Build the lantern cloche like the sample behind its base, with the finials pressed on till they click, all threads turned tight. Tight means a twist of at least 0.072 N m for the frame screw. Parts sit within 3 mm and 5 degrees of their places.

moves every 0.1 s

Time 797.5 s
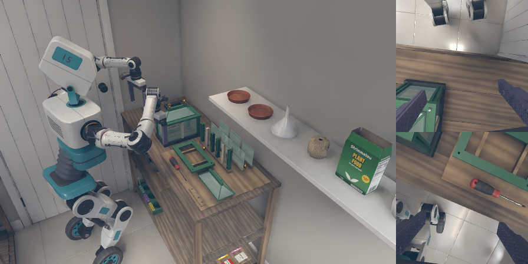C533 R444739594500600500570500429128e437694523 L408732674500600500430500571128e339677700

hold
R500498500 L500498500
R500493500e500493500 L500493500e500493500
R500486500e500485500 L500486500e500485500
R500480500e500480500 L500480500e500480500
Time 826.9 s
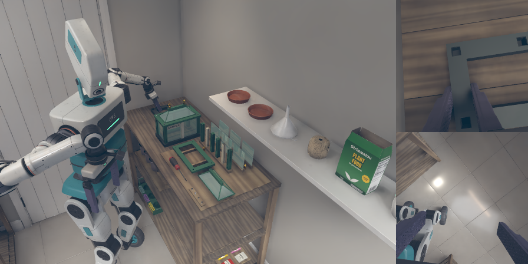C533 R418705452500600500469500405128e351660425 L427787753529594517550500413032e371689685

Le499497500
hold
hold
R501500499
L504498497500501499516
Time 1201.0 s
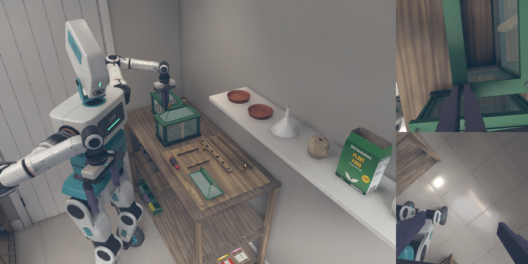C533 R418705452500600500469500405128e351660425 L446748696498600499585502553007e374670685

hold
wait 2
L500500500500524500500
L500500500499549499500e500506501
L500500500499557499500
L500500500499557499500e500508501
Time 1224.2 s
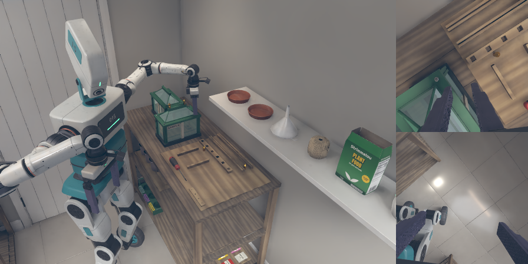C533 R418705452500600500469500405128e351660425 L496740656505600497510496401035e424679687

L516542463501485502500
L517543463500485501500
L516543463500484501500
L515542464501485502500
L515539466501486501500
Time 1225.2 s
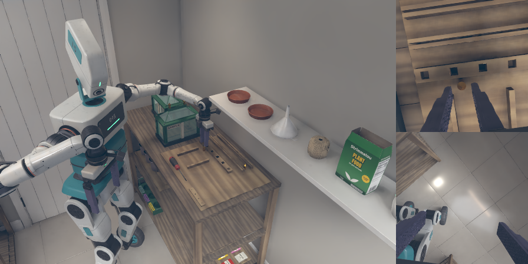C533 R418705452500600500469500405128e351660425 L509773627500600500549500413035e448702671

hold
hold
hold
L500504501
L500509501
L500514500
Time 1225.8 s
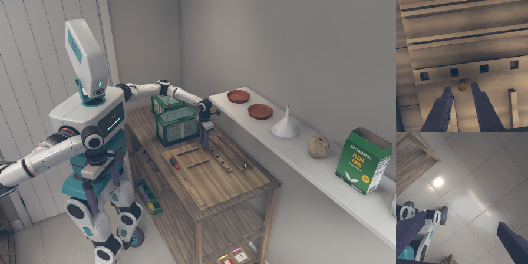C533 R418705452500600500469500405128e351660425 L509775628500600500549500413035e448702671

L500517500e501501499
L500514500
L501509500500500499466
L500506500
L500503500
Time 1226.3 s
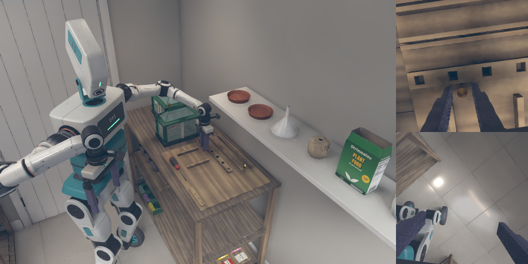C533 R418705452500600500469500405128e351660425 L509781628500600500549500413035e448703670

hold
hold
hold
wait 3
L500496500
L499490501
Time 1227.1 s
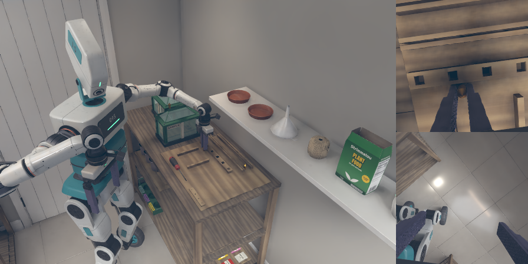C533 R418705452500600500469500405128e351660425 L509781628500600500549500413016e448703671

L498481505
L497472512
L493464523500499501500
L490459534
L488457539500499500500
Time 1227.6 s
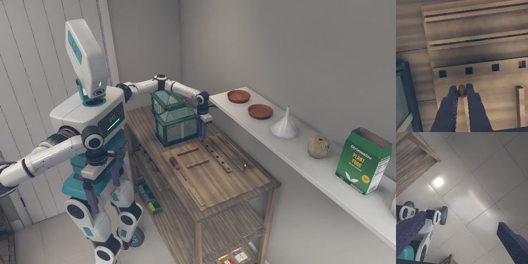C533 R418705452500600500469500405128e351660425 L506764637500600500550500413016e442695677

L487456540500498500500
L488456539
L488457539500499501500
L486459541500499501500
L484460542500498501500
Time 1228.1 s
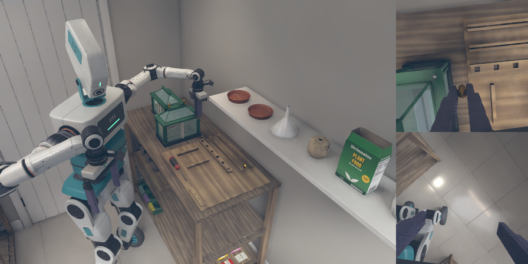C533 R418705452500600500469500405128e351660425 L499740659500600500552499415016e428682685

L480464542
L477468543500499500500
L473473545500499500500
L469478546501498500500e466483505
L465483545e463484503
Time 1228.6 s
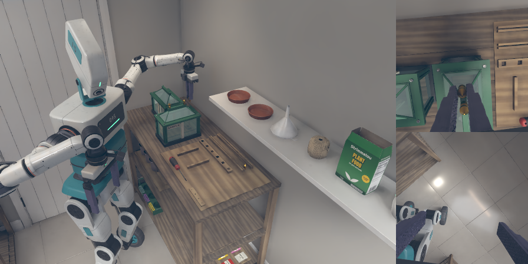C533 R418705452500600500469500405128e351660425 L485724684501600500555499416016e411672689

L462488544500499501500e462486501
L460492544500499501500e465490500
L460496544500498500500
L460498544500497500500
L460499545501497501500
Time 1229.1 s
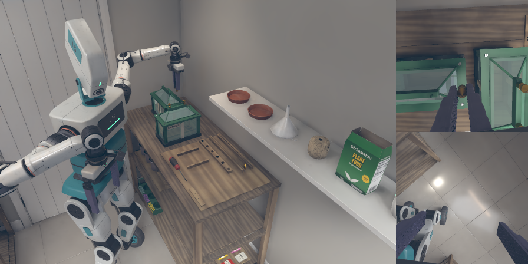C533 R418705452500600500469500405128e351660425 L463720708501600499557499418016e391666688

L462500546501496501500
L464502546501494500500e485501498
L466504546501492500500
L469506544501492501500
L477506534501493501500
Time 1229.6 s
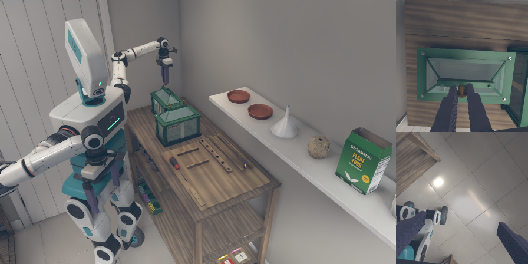C533 R418705452500600500469500405128e351660425 L443722732500600499567499425016e384666687

L486504523501495500500
L494502511
hold
L500500500
hold
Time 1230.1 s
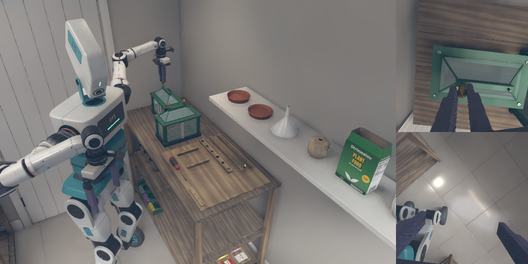C533 R418705452500600500469500405128e351660425 L439723738500600500570500428016e385666687

hold
L501501500
L501503501
L501505501
L500506502
L500507501
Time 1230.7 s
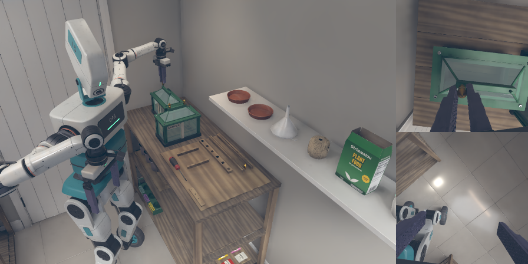C533 R418705452500600500469500405128e351660425 L439725739500600500570500428016e385667687

L500506500
L501505500
L500505500
L500506500
L500506500
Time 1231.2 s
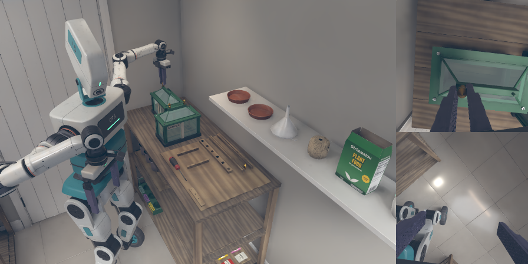C533 R418705451500600500469500405128e351660425 L439727739501600500570500429016e385667687

L500508500
L500511500499500501500
L500513500
L500515501
L501515501
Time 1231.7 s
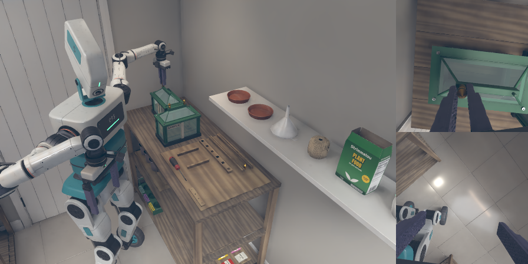C533 R418706451500600500469500405128e351660425 L439728739501600500570500429017e385668687

L501514501
hold
hold
L500506501499500501517
L500501501e502503501
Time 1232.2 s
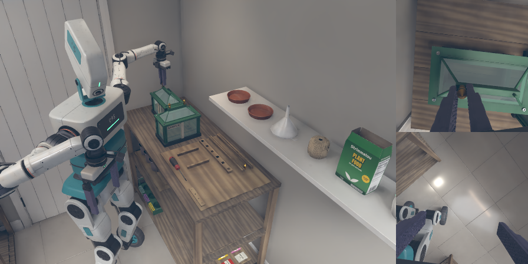C533 R418706451500600500469500405128e351660425 L439729739500600500570500429017e385668687

L500500501
L500499500
hold
hold
hold
hold
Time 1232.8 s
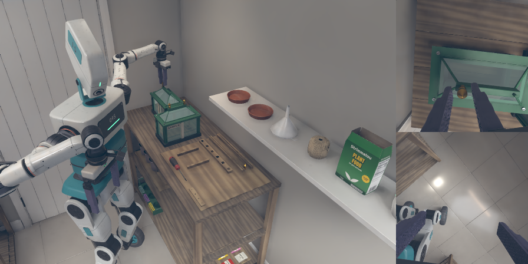C533 R418705452500600500469500405128e351660425 L439728739500600500570500429034e385669688

L500496500
L500490500
L500483500
L501479499
L505478497501501499500
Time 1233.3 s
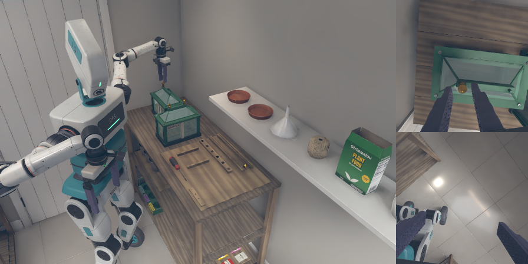C533 R418705452500600500469500405128e351660425 L439722739500600500570500429034e386666687

L512482492502502497500
L527497482505504494500
L541513473507506490500e484510499
L546519466507507489500e488514501
L546519463506507491500
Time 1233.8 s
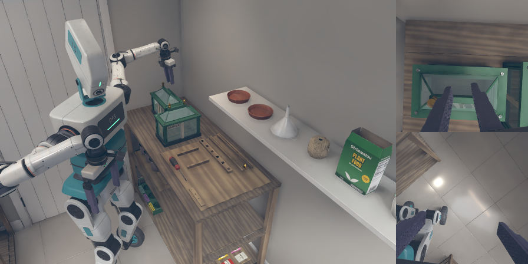C533 R418705452500600500469500405128e351660425 L456722728513599509564499423034e381668687

L545517461505505492500
L543516458504504493500
L541515455502503495500e516505504
L538514453500503497500e524506505
L536511451499502499500e530506505
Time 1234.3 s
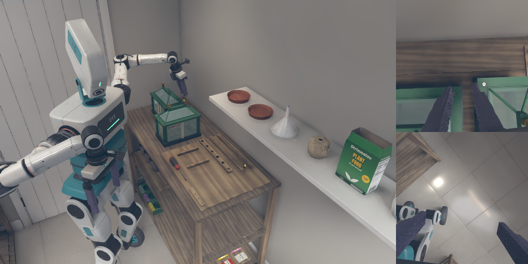C533 R418705452500600500469500405128e351660425 L479730705524596514557498418034e388670688

L534510449498500501500e535506504
L532510448498499501500e540507502
L530511447497499501500e541510500
L528512447e541513498
L526514447
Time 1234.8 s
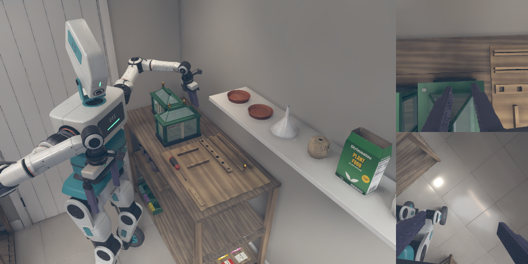C533 R418705452500600500469500405128e351660425 L497736676522597511558496419034e410675689

L524515446
L523517445500501499500
L521520446501501498500
L520521446502501497500
L518522446502501497500
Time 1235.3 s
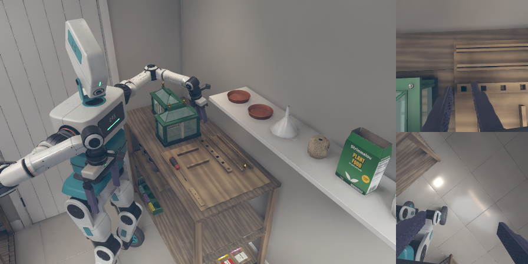C533 R418705452500600500469500405128e351660425 L509746646524596513557496418034e433685683

L517523447503502496500
L516524447503502495500
L515525447503502495500
L516524447503501496500
L516524447503501496500e534522458
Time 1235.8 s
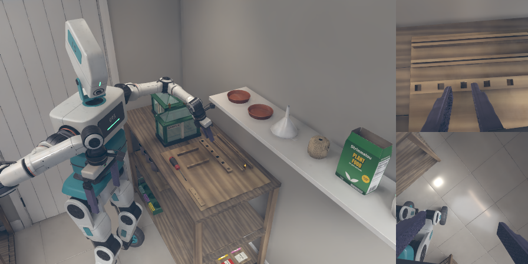C533 R418705452500600500469500405128e351660425 L519760617532593518555497416034e454698666

L516524446503502495500e530519456
L518523447503502495500e527517453
L524521450503502495500
L533520454504502495500
L544515464503502495500
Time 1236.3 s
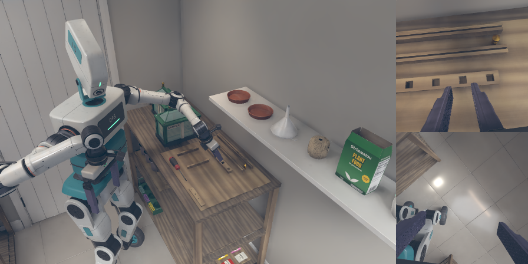C533 R418705452500600500469500405128e351660425 L531772589540589523552499415034e469707639

L552510475503502496500
L557503489502502496500
L556498500501502496500
L545496505501502497500
L530496506
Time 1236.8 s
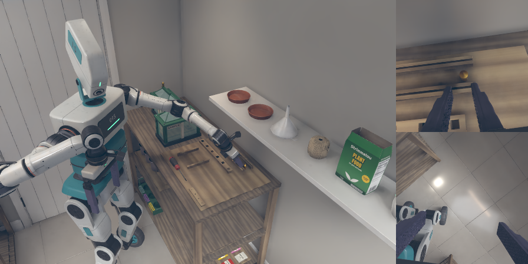C533 R418705452500600500469500405128e351660425 L559774583545585526550500413034e474706616

L516497505
hold
hold
hold
L502504501
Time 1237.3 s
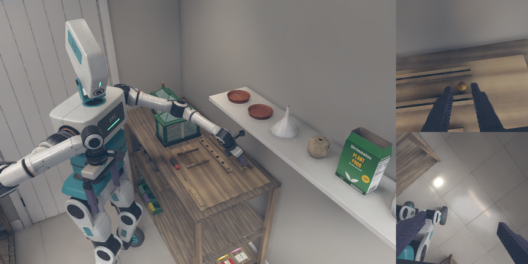C533 R418705452500600500469500405128e351660425 L563773584546585526549500413034e474705614

L504508503
L507513504
L508515505
L506512504
L504508503500500499466
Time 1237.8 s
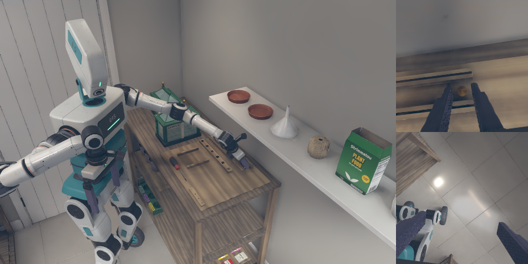C533 R418705452500600500469500405128e351660425 L566779586546585526549500413034e474707610

L503505502
L502503501500500500500
hold
hold
hold
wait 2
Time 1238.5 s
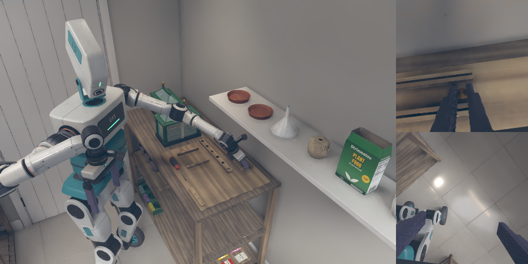C533 R418705452500600500469500405128e351660425 L567781587546585526549500413017e473708608

L500495500
L499490501
L493482506500499500500
L486476514500498500500
L476474525500497500500
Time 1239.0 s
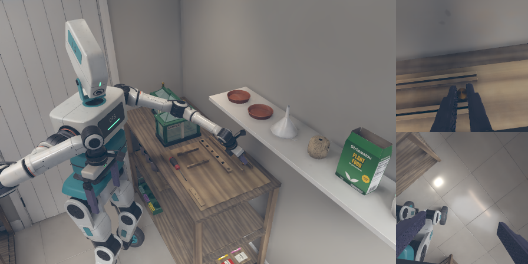C533 R418705451500600500469500405128e351660425 L564774590547584527550499414017e474705618

L467475533500497501500
L461478539500497501500
L457480542500496501500
L455484543500496501500
L455488544500497501500
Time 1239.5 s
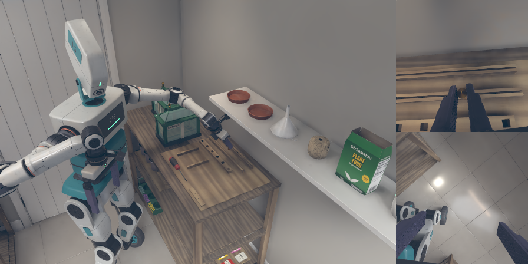C533 R418705452500600500469500405128e351660425 L543762610545584529555499417017e466702649

L455491545
L456491545500497501500
L458487546500496501500
L461482547501495502500
L464478548500494502500
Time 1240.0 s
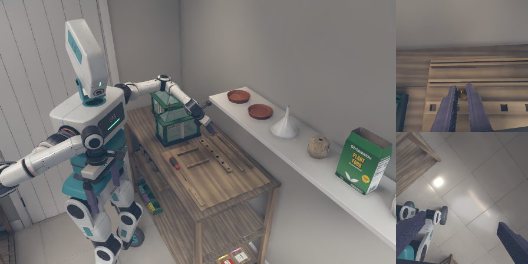C533 R418705452500600500469500405128e351660425 L519755634543585531560499420017e446694674

L467474548500493501500
L469470548500492500500
L472467548501491500500
L473466548501491501500
L474466547500491501500
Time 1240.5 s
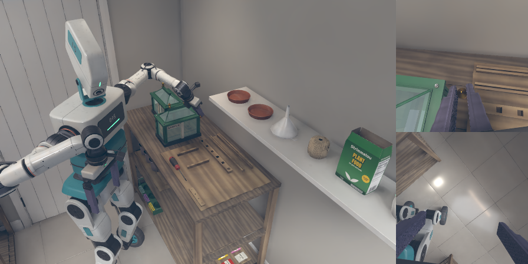C533 R418705452500600500469500405128e351660425 L503738660538585537571499429017e423680687

L474466547500491500500e459487509
L474465547500491500500
L473467547500491501500
L471470547501491501500
L467476547501490500500
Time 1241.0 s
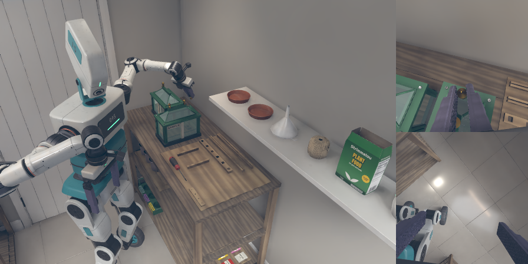C533 R418705452500600500469500405128e351660425 L487720686531585543582500442017e400674690

L462482548501488500500e461495497
L458491546500487500500e459498495
L455501543500487500500e458498492
L454509539501487500500e458499490
L455514535501488500500e462500488
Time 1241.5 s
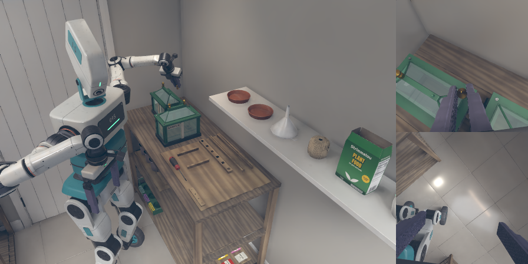C533 R418705452500600500469500405128e351660425 L464717710520585549593499463017e377672686

L463515526500490500500e472503490
L474512517500493501500
L487507508
hold
hold
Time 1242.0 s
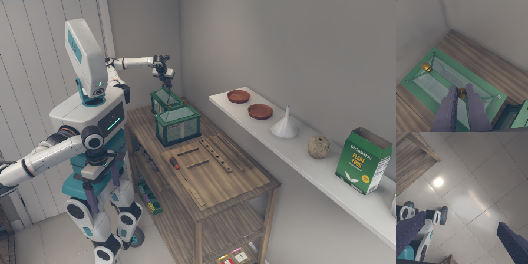C533 R418705452500600500469500405128e351660425 L452723718515585551596500473017e367673683

hold
L500500500
L500501500
L500502500
L500504501500500501500
L499506501
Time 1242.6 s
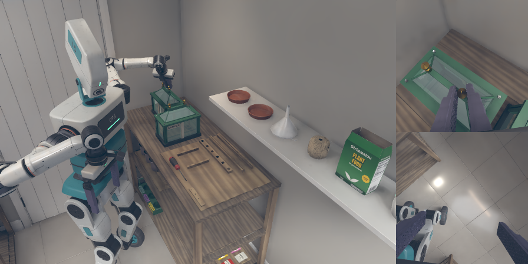C533 R418705452500600500469500405128e351660425 L452723718514585551596501473017e367673683

L499507501500500501500
L500506500
L500506500500499501500
L500506500
L500505500500500500500
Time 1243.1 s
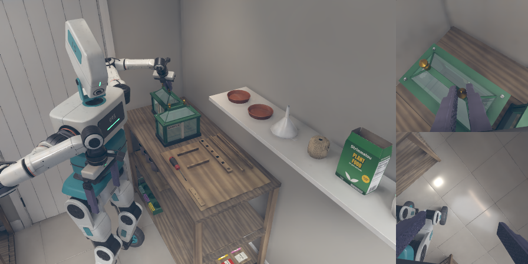C533 R418705452500600500469500405128e351660425 L451727718512585551596502474017e368673683

L500505500
L500507500
L500510500
L500512500
L499514500
